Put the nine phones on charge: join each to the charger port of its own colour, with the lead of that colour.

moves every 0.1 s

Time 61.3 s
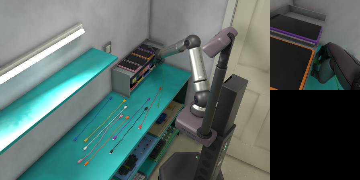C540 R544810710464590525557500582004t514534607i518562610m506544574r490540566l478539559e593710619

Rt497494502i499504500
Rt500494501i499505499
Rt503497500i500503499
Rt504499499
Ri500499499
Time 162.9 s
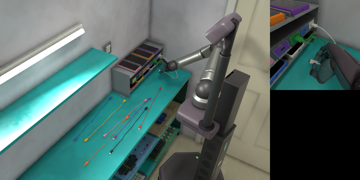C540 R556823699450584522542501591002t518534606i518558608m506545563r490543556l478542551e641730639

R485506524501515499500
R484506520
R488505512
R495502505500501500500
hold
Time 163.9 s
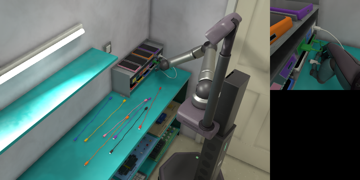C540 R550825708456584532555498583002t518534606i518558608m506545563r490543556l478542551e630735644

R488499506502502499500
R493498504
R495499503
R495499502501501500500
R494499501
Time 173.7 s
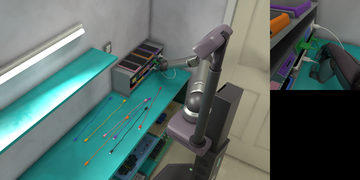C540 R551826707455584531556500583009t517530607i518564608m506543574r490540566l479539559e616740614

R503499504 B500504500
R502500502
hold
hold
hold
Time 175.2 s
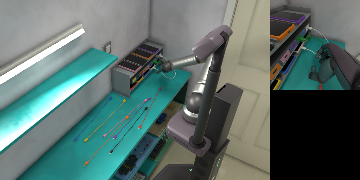C540 R551809677454584530554500584014t517527607i518568608m506543574r490540566l479539559e626720603

R470495438499485498500e502486491
R464502439499482498500e498493497
R461505439499481498500e494497501
R459506439499480498500e491499504
R459507439499480498500e488501506
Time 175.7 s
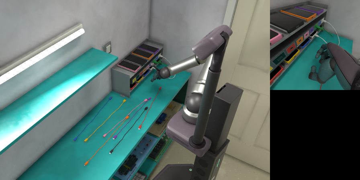C540 R536810653451585517533499595014t517527607i518568608m506543574r490540566l479539559e625716601

R460507440499480498500e485502507
R459507440499480498500e482504509
R460507440499481498500e479505511
R459507440500481498500e475506513
R460507440500481498500e471507513
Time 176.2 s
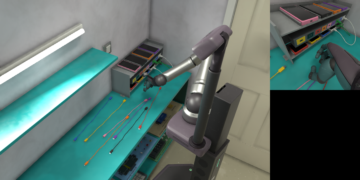C540 R519813629451587503506500600014t517527607i518568608m506543574r490540566l479539559e617718605

R460507440500480498500e467508513
R460507440500480498500e463508512
R459508440500480498500e461509513
R459508440500480498500e456510511
R459507441501480498500e454511510
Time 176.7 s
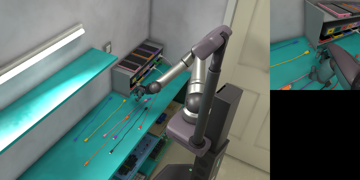C540 R502816605455589490479500598014t517527607i518568608m506543574r490540566l479539559e603721610

R460507440501481498500e451510508
R460507440501481498500e448511505
R460507440500481498500e447511502
R459507440501480498500e445511499
R459507440501480498500e445511496
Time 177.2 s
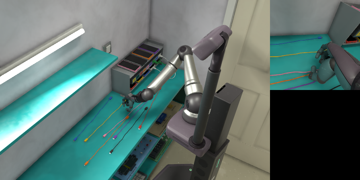C540 R486819581461590480454500589014t517527607i518568608m506543574r490540566l479539559e582725612

R460507440501480498500e444511492
R460507441501481498500e444511489
R460508441501481499500e445511486
R461511442501481499500e446515484
R463516445501481499500e449517482
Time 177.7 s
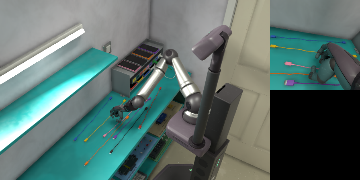C540 R469823558470591472432500573014t517527607i518568608m506543574r490540566l479539559e559730608

R468522451501482499500e454521483
R473525460501484499500e461522485
R483519474501489500500
R492511487
hold
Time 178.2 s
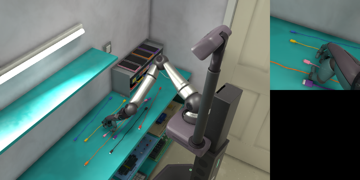C540 R460831545476592469420500560014t517527607i518568608m506543574r490540566l479539559e545737603

hold
R501499500500500500500
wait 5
R502499501
hold
hold
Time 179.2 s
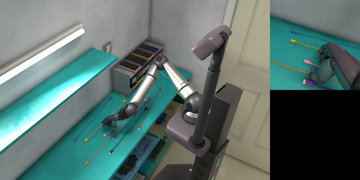C540 R460831545476592469420500560014t517527607i518568608m506543574r490540566l479539559e545737603

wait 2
R496505496t500502499i500498499
R490511493t500505498i500496498m501500498r500500498l500500499
R487518491t500502500i500498500m501500500r499500500l501500500
R487520492500501500500t500503499i500497499m500500498r500500498l500500499
R491520494t500497501i500501501m500500501r500500501l500500501
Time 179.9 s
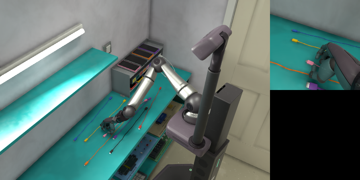C540 R457835543477592469420500560009t517530606i518565607m506543573r490540565l479539559e541741601

R495518496t500498501
R498515498e495517499
R500512499
R501507500
hold
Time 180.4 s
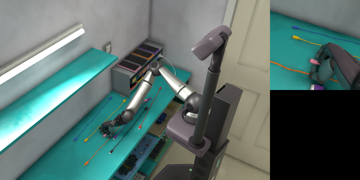C540 R455841542476592469421500561011t518528606i518566608m507543574r490540566l478539560e538747601

hold
Rt500505500i500495500
hold
Ri500495500
R501502500i500496500
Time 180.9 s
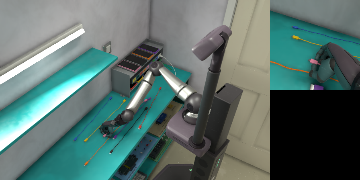C540 R455841542476592469421500561005t518532606i518561607m507543574r490540566l478539560e538747601

Ri500496500
Rt499502501i500496501
Rt499503501i500496501
Rt499501500i500499500
Rt500504498i501496498m500500498r500500498l501500498
Rt500507496i501493496m500500497r500500497
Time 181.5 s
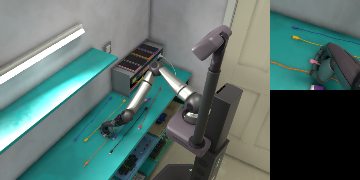C540 R455841542476592469421500561002t518534606i519558607m507543573r490540565l479539559e538747601

R502501500t500508496m500500497r500500497l501500497
R502497500m500500497r500500497
R501492499m500500497r500500497l501500497
R493481496m500500497r500500497
R483472491t500505498i501494497m500500497r500500497l500500498
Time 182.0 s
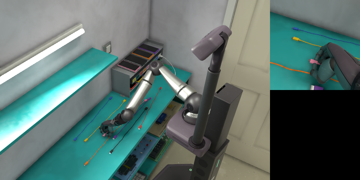C540 R454838542476592469421500561001t518534606i518558608m507543568r490540560l480539555e538745600

R469471485t500503499i501496498m500500497r500500497l500500498e482483481
R458477479m500500497r500501498l500501498e475490475
R451483475m500501498e469500470
R449487472500499500500r499502500
R451489468
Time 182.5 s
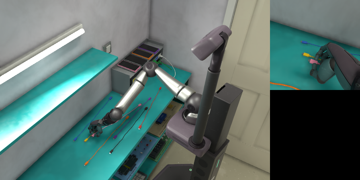C540 R436831533477592469420500560002t518534606i519558608m507544564r490541558l479540553e528741591

R454492463500498501500
R459495457500498501500e469511460
R463497453500497501500r500501499l500501500e470514458
R467500450500497500500t501505498i501495498r500501498l500501499e472517457
R470501448500496500500t500503499i500496499e474517455
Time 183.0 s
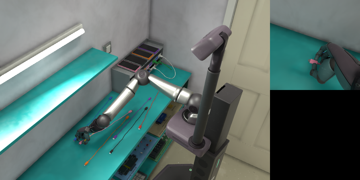C540 R420829516478592468418500558002t518534606i519558608m507544564r490542557l478541552e516745575

R474502446500496501500e477517455
R477503445500496501500r500500501l500500501e478517452
R482503443500497501500e481515451
R488504442e485516453
R498504441500498501500
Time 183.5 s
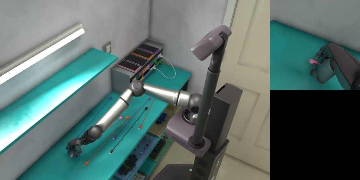C540 R411831494479592467416500554002t518534606i518558608m507544564r490542558l478541553e507751556

R506506442
R511510448
R513517456
R510524471
R507525484
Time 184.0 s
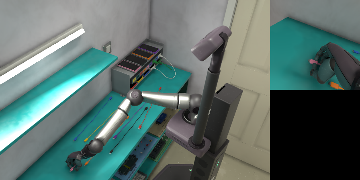C540 R414837475479592467415499553002t518534606i518558608m507544564r490542558l478541553e504756542

R504519493
R502510498
hold
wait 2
Rt500502499i500498499
Rt500501500i500500501
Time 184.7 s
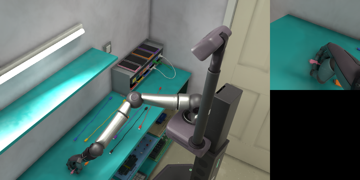C540 R414841474479592467415499553002t518534606i518558608m507544564r490542558l478541553e504759540

Rt500498500i500502500
Rt500495500i499505500
Rt500491501i499511499m500500502r500500502l500500501
Rt499490502i498511500m500499506r500500503l500500503
Rt499491501i499509500m500500506r500498506l501498505
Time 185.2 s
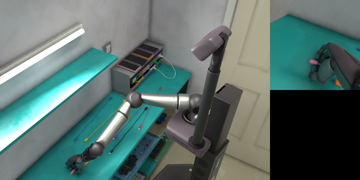C540 R414841475479592467415499553014t518527606i517567608m507544567r490542560l478541554e504759540

Rt499494500i500501500m500500506
R502496500t499498500i500500499m499500505r500499504l501498504
R502487500t500504499i501496499m500500502l500500502
R502473500t500507499i501494498m500500498r500500498l500501498
R501458500t500509498i501493498m500500497l501500497
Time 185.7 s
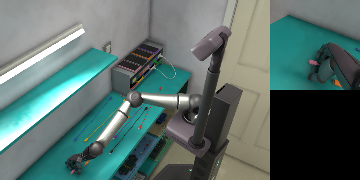C540 R414838474479592467415500553014t517526606i518566606m506544573r490541565l479540558e504757541

R501457500500500500500m500500497r500500497l501500497
R501470500t500497501i499504502m500500502r500500502l500500502
Rt500495502m500500502r500500502
R501495500i499504502m500500502r500500502l500500502
Rm500500502r500500502l500500501
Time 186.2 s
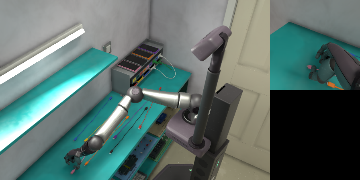C540 R414828474479592467415500553014t517527606i517568608m506544573r490540565l479540559e504750542

R502498500
R503498504
R507497522e503497521
R511495544500498500500e508491542
R515494562e514487558
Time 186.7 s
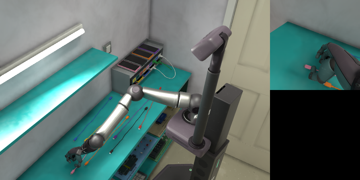C540 R416827479479592467415500553015t517526606i517568608m506543574r490540566l478539559e505749548

R517493569500497500500e519484562
R519494570500497500500e523484561
R519493570500496500500e526484558
R519494571e529486556
R518494571500497500500
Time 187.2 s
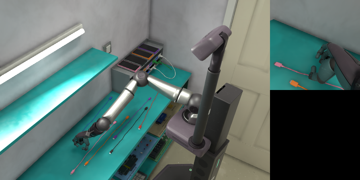C540 R423825507480592466413499549015t517526606i517568608m506543574r490540566l478539559e514742572

R518499570500497500500
R517504567500497500500
R516514560500497500500e527501536
R513520549500497500500e521510529
R509518532
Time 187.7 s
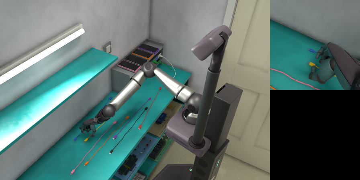C540 R429828533482592465411499545015t517526606i517568608m506543574r490540566l478539559e527740589

R506511516
hold
R502500501
hold
hold
R496505495500503500500t500502499i500498499
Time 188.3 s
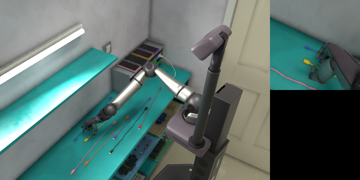C540 R430831537482592465410500544015t517526606i517568608m506543574r490540566l478539559e528742591

R492511491500507500500t500504499i501496499m500500498r500500498l501500499
R489518487500509500500t500502500i500498500m499500500r500500499l501500500
R490519488500509500500t500504499i500497499m500500498r500500498l500500499
R493519491500506500500t500499501i500501501m500500501r500500501l500500501
R496517495
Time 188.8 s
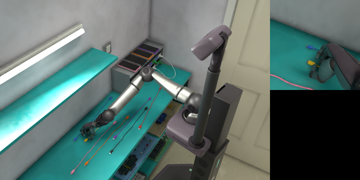C540 R426837533479592467415500553009t517530606i518564607m506543573r490540565l479539559e523748586

R499515498
R500512500
R501508500
hold
hold
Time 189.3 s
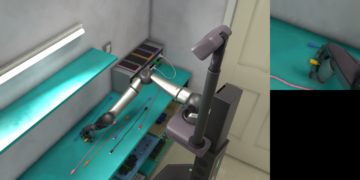C540 R426841533479592467416500554012t517528606i518566608m506543574r490540566l479539560e522751585

hold
Rt500505500i500495500
hold
Ri500495500
Ri501495500
Ri501495500
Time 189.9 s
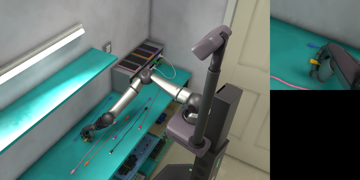C540 R426841533479592467416500554004t518533606i518560608m506543574r490540566l479539560e522751585

Rt499502500i500495500
Rt500498500i499500500
Rt500502499i500498499m500500499r500500499l500500499
Rt500505498i501495498m500500497r500500497l500500497
Rt500507497i501494497
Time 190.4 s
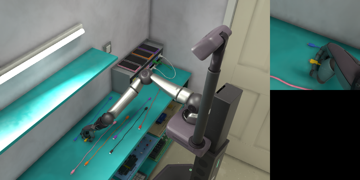C540 R425841533479592467416500554002t518534605i519558607m506543573r490540565l479540558e522751585

R502499500m500500497r500500497l501500497
R502495500t500507497i501492497m500500497r500500497
R501486496m500500497r500500497l501501498e501496501
R498475490t500505498i501493497m500500497r500500497l500500498e499489497
R493472479499499501500t500503499i501496498m500500497r500500497l500500498
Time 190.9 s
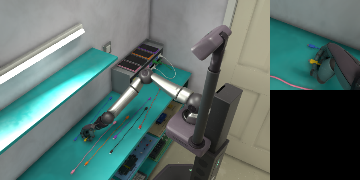C540 R425838532479592467416500554002t518534606i518557608m506544568r490540560l479540554e522750585

R487478466t500502499m500500497l500500498
R483487456498498501500m500501498r499501499l500501499
R481493451498498501500
R481496450498498501500r500502500
R480497449498498501500e479513462
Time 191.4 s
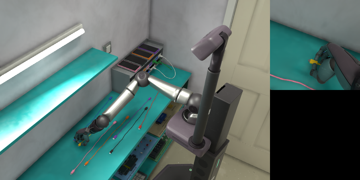C540 R418833516479591465414500552002t518534606i519558608m506544565r490541558l478541553e515749575

R480498449499498501500e481514461
R480499449499498501500
R483505454499498501500
R486511463498498502500
R491519474
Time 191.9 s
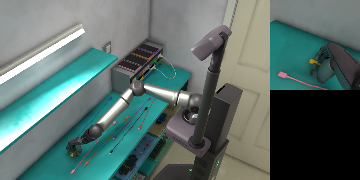C540 R410834496479590463413500549002t518534606i519558608m506544565r490542558l479541553e508754559

R495523486
R498521493
hold
hold
hold
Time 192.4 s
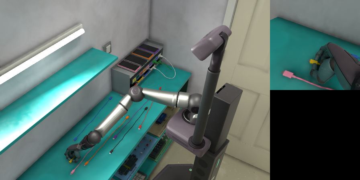C540 R408841493478590462413500549002t518534606i519557608m506544565r490542558l479541553e506760555

hold
Rt500501500i500498499
Rt500500501i500499500
Rt500498500i500502500
Rt500496500i500504500
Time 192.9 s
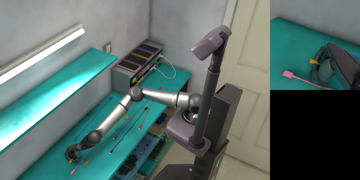C540 R408841493478590462413500549004t518533607i518558608m506544565r490542558l479541553e506760555

Rt500491500i499510499m500500502r500500502l500500502
Rt499490501i498511499m500499505r500499505l500498503
Rt499492501i499507500m500500506l501498503
Rt499495500i500501500m500500506r500499504l501498503
R502495500m500500504r500499503l500500502
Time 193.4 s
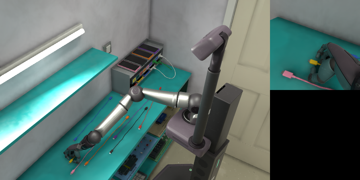C540 R408841493478590462413500549020t517522607i517569608m506544571r490541563l479539556e506760555

R502487500t499499500l500500502
R501473500t500501500i500499500m500500501
R501459500t500505500m500500501l500500502e502478506
R501458500e502479506
R502469500e501486504
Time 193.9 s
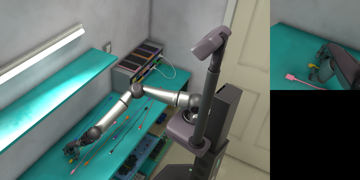C540 R408831493478590462413500549016t517525606i517568608m506544574r490540565l479539559e507754557

hold
hold
hold
R501499500
R501498503
R502497520500499500500
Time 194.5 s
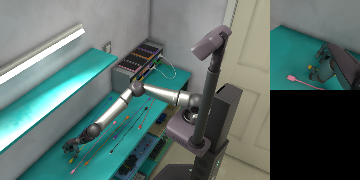C540 R408827493478590462413500549015t517526606i517568608m506544574r490540565l479539560e507752557

R504494540499498500500
R505493557499498501500
R505492564498498501500
R506492565498497501500e522497546
R505493565498497501500
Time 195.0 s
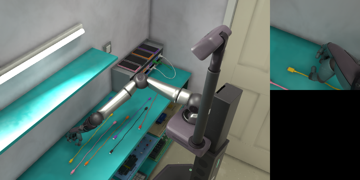C540 R410825515479589460411500546015t517526606i517568608m506544574r490540565l479539560e513749572

R505498564498497501500
R505504560498498501500
R505513553498498501500
R504519544499498501500
R503517529
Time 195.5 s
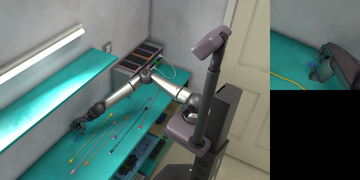C540 R412829537479588457410500543015t517526606i517568608m506544574r490540565l479539560e522751585

R502510516
R502503505
hold
hold
hold
R497505494t500499500i500499500
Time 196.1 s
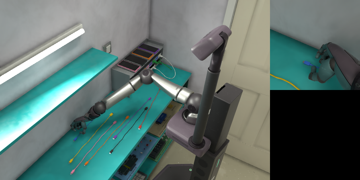C540 R412831539479588457410500543015t517526606i517568608m506544574r490540565l479539560e523752587

R493511489499501500500t501504498i501494498m500500498r500500499l500501499
R491517485499502500500t500500499i500498499m499500500r500500501l501500500
R491520486t501506498i501494498m500500498r500500499l500500498
R494519490t500501500i500499500m500500501r500500501l500500501e492519488
R497518494t501506499i501495499m500500499r499501498l500500499
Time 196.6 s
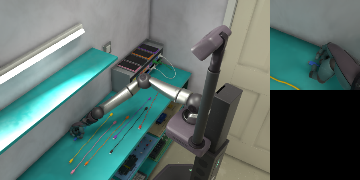C540 R408838534479587456410500544008t518530605i518562606m506544573r490540565l479539559e519757582

R500515498t500498502i499504502m500500502r500500501l500500501
R501512499r500500501
hold
R501503500
hold
hold
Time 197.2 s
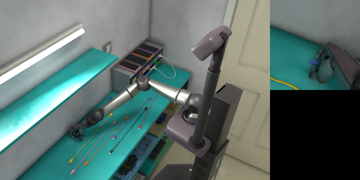C540 R408841534478587456410500544011t518529606i518565607m506544574r490540566l478539559e519761581

hold
Rt499505500i500496500
hold
Ri501495500
Rt500502500i501495500
hold
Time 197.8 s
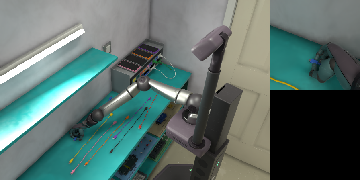C540 R408841534478587456410500544004t518533606i519559607m506544574r490540566l478539559e518761581

Rt499502501i500496501
Rt499500500i500499500
Rt500505497i501494497m500500497r500500498l501500498
Rt501511494i502490493r500500497
Rt501512494i502489493m500500497l501500497
Rt501513494i502487493m500500497r500500497
